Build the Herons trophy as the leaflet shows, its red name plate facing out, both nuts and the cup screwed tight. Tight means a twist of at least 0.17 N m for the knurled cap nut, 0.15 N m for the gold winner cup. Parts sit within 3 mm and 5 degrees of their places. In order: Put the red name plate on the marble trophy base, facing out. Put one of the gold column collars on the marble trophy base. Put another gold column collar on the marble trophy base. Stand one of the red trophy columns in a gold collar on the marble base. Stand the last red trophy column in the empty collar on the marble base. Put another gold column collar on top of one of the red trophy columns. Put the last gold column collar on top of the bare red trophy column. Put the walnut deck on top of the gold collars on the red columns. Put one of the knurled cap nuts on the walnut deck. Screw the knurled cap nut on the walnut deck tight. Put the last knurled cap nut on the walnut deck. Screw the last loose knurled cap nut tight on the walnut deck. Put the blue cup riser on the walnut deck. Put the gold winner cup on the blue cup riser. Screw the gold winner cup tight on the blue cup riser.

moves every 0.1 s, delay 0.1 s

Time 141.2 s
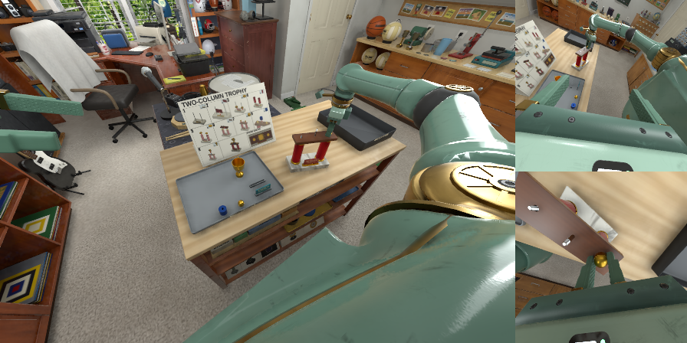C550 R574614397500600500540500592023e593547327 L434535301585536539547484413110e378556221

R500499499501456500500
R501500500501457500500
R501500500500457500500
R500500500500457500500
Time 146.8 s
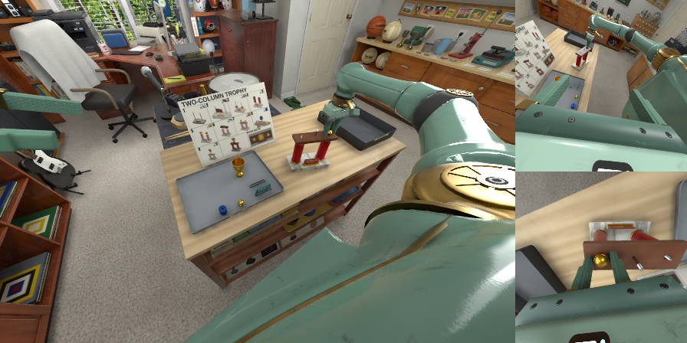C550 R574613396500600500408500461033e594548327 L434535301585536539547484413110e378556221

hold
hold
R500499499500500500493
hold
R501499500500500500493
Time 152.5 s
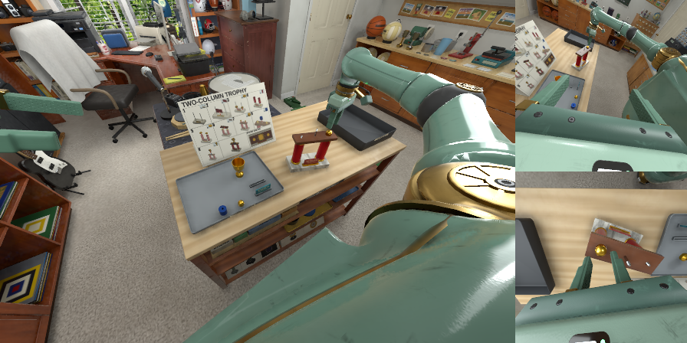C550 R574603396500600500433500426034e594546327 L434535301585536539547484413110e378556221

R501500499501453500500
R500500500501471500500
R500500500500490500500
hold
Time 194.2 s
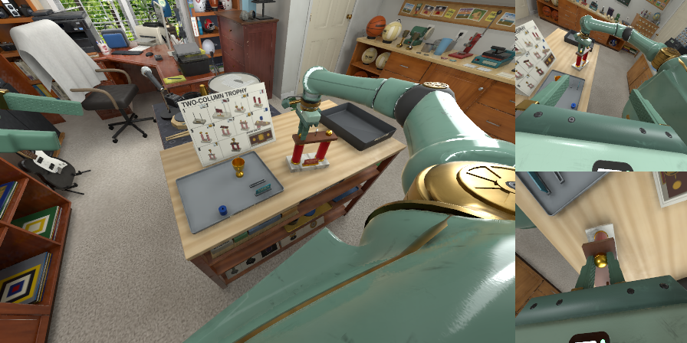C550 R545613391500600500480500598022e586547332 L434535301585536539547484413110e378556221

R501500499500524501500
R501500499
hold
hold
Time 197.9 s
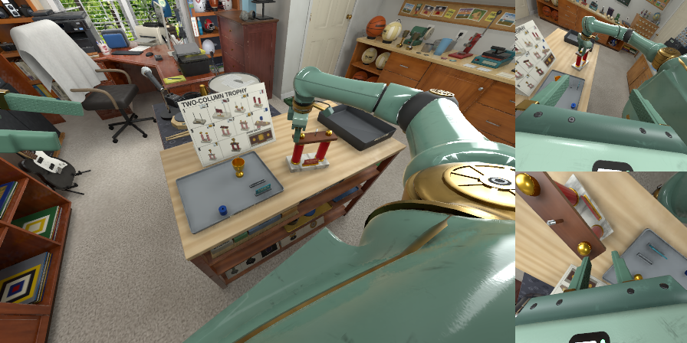C550 R537610385506599512479513403038e589550330 L434535301585536539547484413110e378557221

R483507485505483496500
R483508486504483496500e497501502
R483507486504483496504
R483507486505483496500
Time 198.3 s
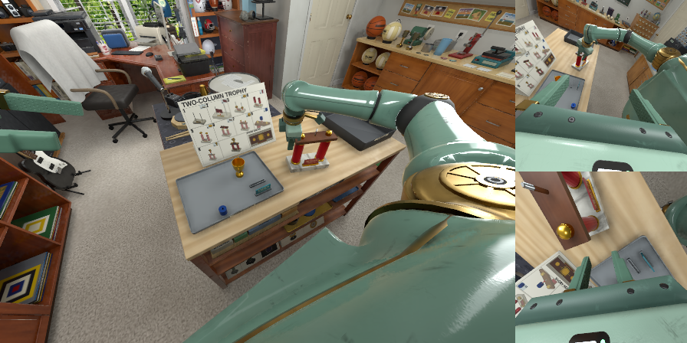C550 R530613378508598521506520402038e588551330 L434535301585536539547484413110e378556221

R483507485505483496500
R483507485505483496500
R482507485505482496500
R482508486505482496500
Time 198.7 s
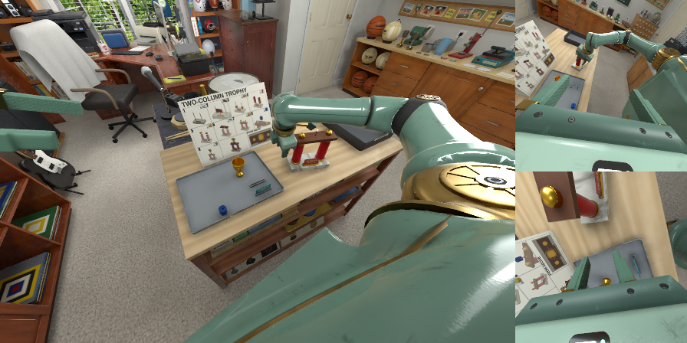C550 R522616372507595530533526409042e586553331 L434535301585536539547484413110e378556221

R483508485505483496500
R483507485505483496500
R482507485505483496500
R482507485505483496500
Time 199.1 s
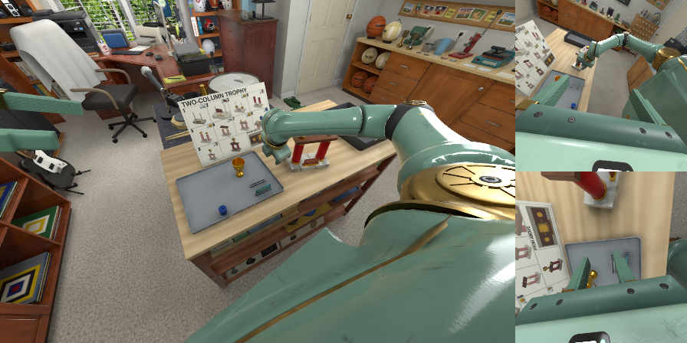C550 R514619365503592539557530424042e583557332 L434535301585536539547484413110e378556221

R482507486505483496504
R482507485505483496500
R482507485505483496500
R482507484505483496500
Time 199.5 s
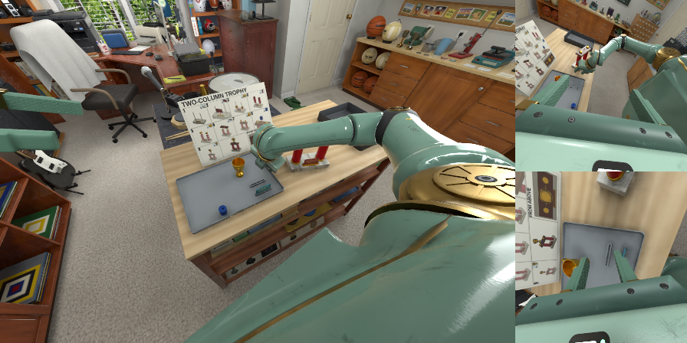C550 R506623359498589546577531444046e579561332 L434535301585536539547484413110e378556221

R482507485505483496500
R481508485505482496500
R481508484505483497500
R482507484505483497500
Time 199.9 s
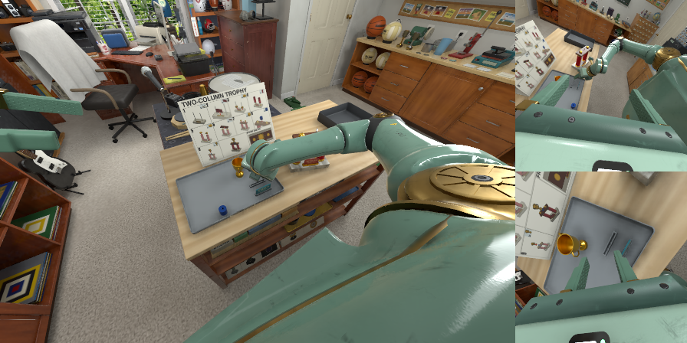C550 R498626352490585551591529469046e574565333 L434535301585536539547484413110e378556221

R482507484505483496500
R481507484505482496500
R481507485505482496504
R481507484505483496500e486505501
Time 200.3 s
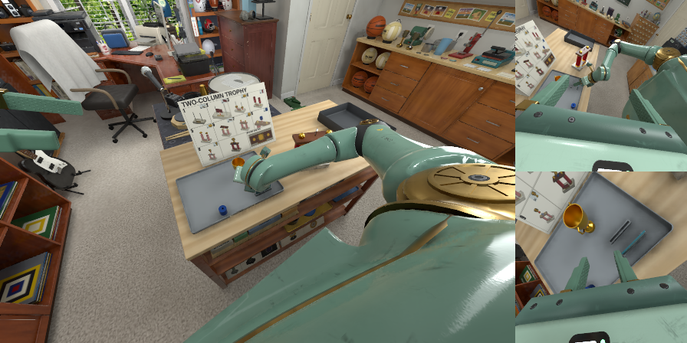C550 R489630345481582554597525497046e569569333 L434535301585536539547484413110e378556221

R482507484505483496500e486504501
R482507484505483496500e487505501
R481507483505483496500
R481507484505483496500
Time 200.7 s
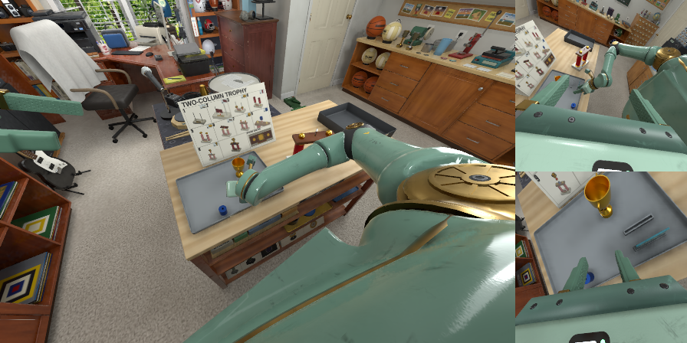C550 R481633338472580554595517524050e563572334 L434535301585536539547484413110e378556221

R482507484504483497500
R482507483504483497500
R482508483505482496500
R483509486505482496500
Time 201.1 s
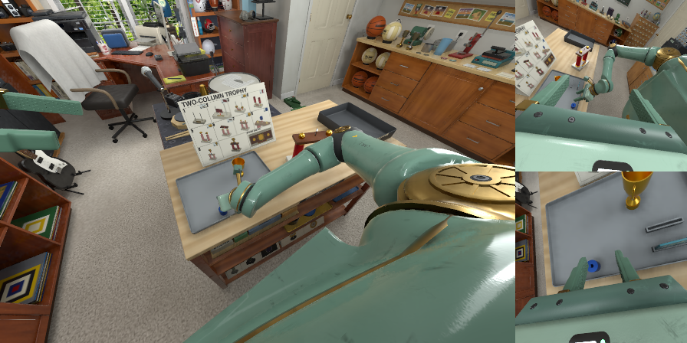C550 R472636331463578551586510549050e556574333 L434535301585536539547484413110e378556221

R486511490505484497500
R491512495503488498500
R496512500501493498500
R499507501501497499500
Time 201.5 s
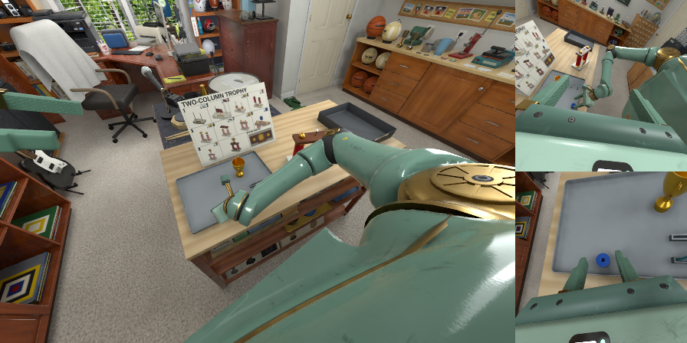C550 R466641327455576547573501569050e552575333 L434535301585536539547484413110e378556221

R500502500
hold
hold
hold
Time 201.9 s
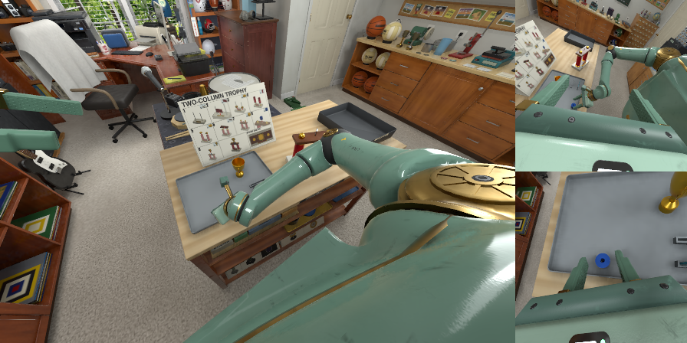C550 R466643327454576546571500571050e551575333 L434535301585536539547484413110e378556221

R499509501
R497519502
R496519502
R497515502
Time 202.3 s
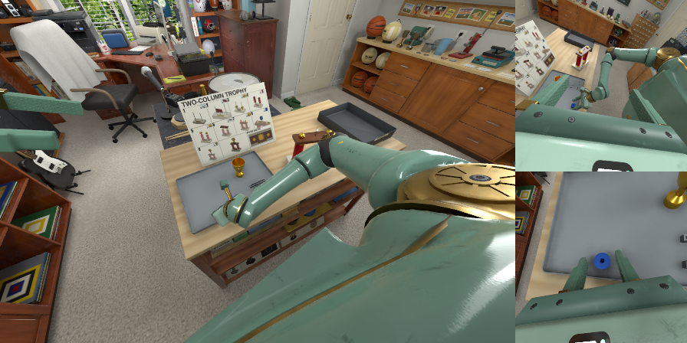C550 R465649327455576546571500570050e550577332 L434535301585536539547484413110e378556221

R499508501
hold
hold
R500499500500500500460
R500499500500500500460
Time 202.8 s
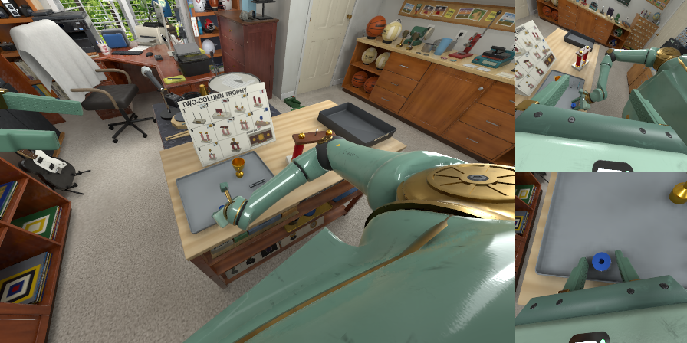C550 R464652328455576546571500570050e549579331 L434535301585536539547484413110e378556221

R500500500500500500460
R500500500500500500490
R500500500500500500490
R500500500500500500490
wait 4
R505488502500501500500
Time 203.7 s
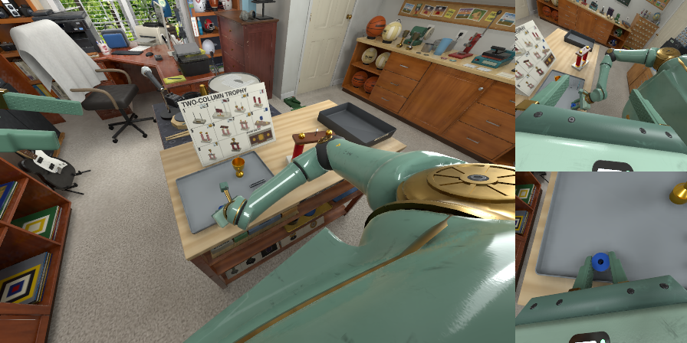C550 R464652328455576546571500571028e549579331 L434535301585536539547484413110e378556221

R511476506500503500500e512485507
R523473514500506500500e523481508
R536476521500508500500e534480506
R542477525500508500500
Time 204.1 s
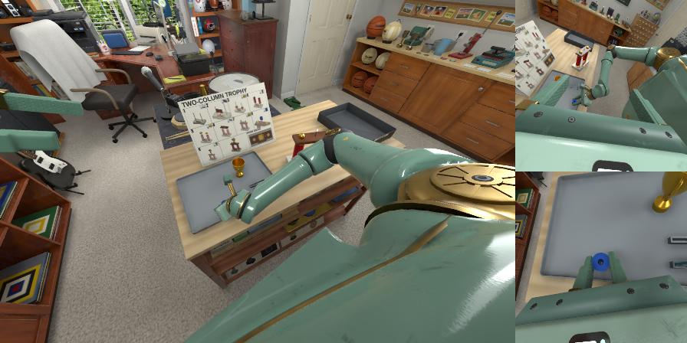C550 R470644331457576548574500567028e555574334 L434535301585536539547484413110e378557221

R543476526500508500500
R542476526500509500500
R541477526500509500500
R542477526500509500500
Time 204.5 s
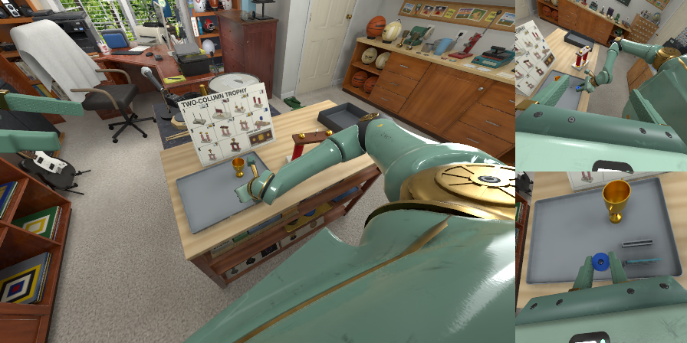C550 R488634342463576553582500557028e573564334 L434535301585536539547484413110e378557221

R542476525500508500500
R543476526500508500500
R543476526500509500500
R542477525500509500500
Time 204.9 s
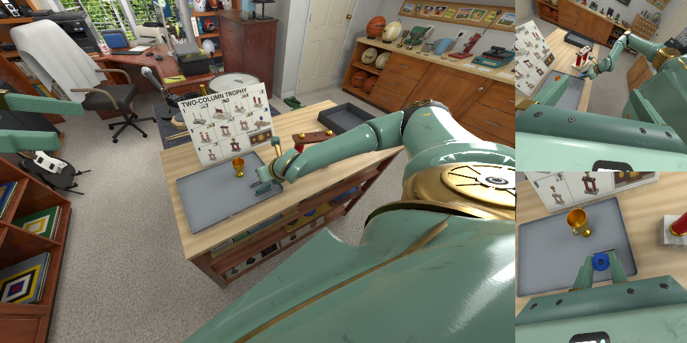C550 R507623354470577557589501546028e591553328 L434535301585536539547484413110e378557221

R541477525501509500500
R542477525501509500500
R542476525500508500500
R542476524500508499500
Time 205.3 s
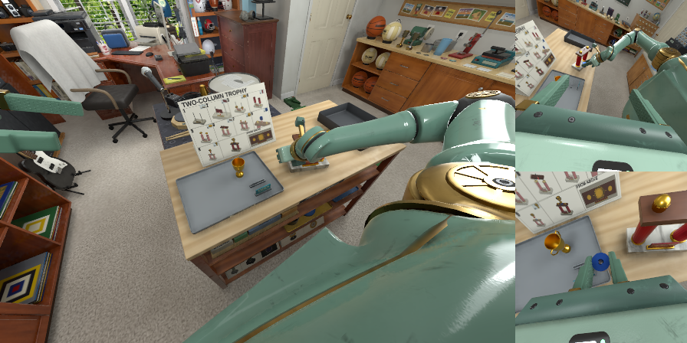C550 R525613365478576561594501534028e604545318 L434535301585536539547484413110e378557221

R543475525500509500500
R542476525500509500500
R542477525500508500500e513495482
R541477524500508500500e511498484
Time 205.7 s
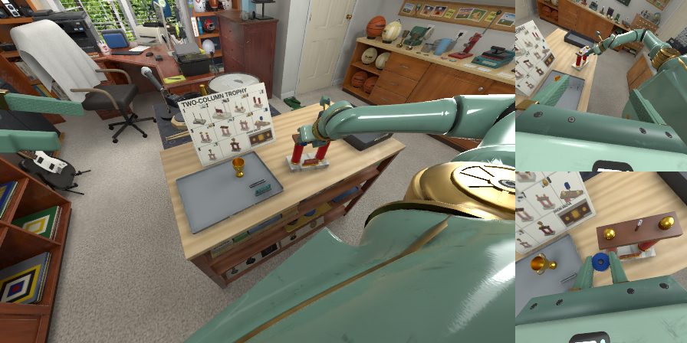C550 R544603377486577563598501521028e613540308 L434535301585536539547484413110e378557221

R539480522500508500500e508499487
R525495514501506500500
R511510506501504500500
R503511502500502499500
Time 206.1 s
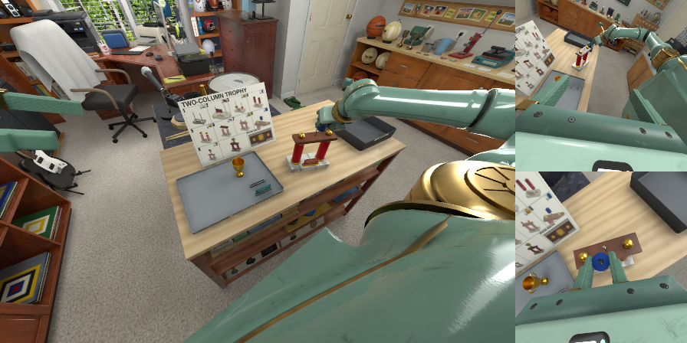C550 R559596386492577564599501511028e616539303 L434535301585536539547484413110e377556221

hold
hold
hold
hold
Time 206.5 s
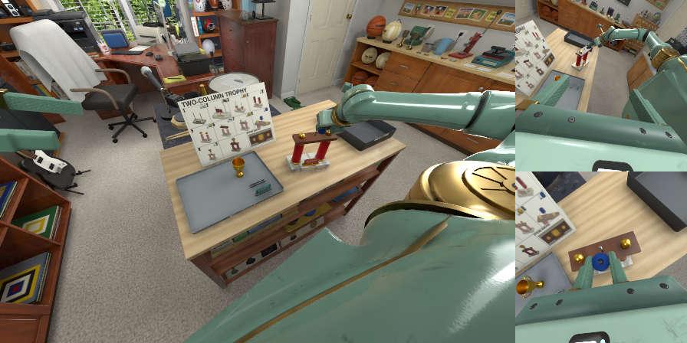C550 R560599386494577564600500509028e616539303 L434535301585536539547484413110e378556221

hold
R498500512
R497500523
R498501522
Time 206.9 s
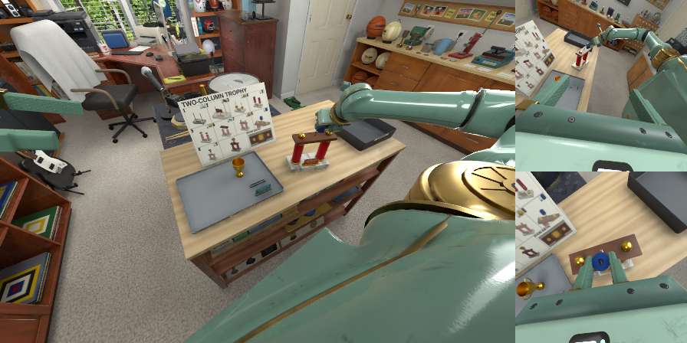C549 R560599390494577564600500509028e615539305 L434535301585536539547484413110e378556221

R498503516
R499505507
R501507501
R500508500
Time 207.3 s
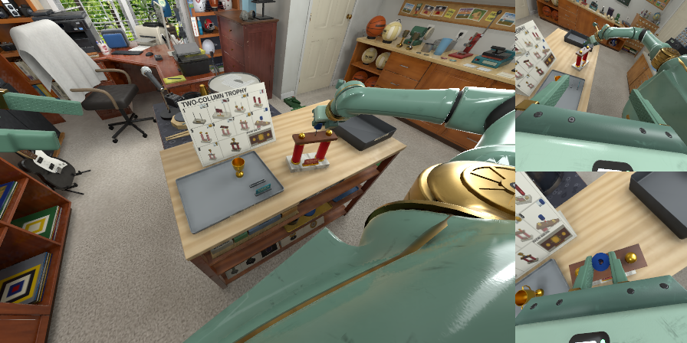C550 R559601396494577564600500509028e612540310 L434535301585536539547484413110e378556221

R500508500
hold
R500501499
hold
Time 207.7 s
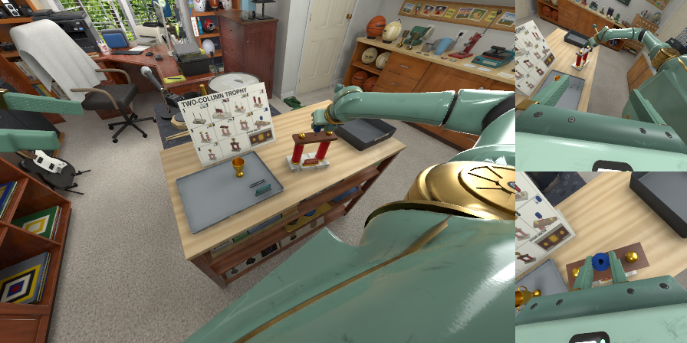C550 R559604396494577564600500509028e611541310 L434535301585536539547484413110e378556221

hold
R500509500
R500517500
R500518500
R500514499
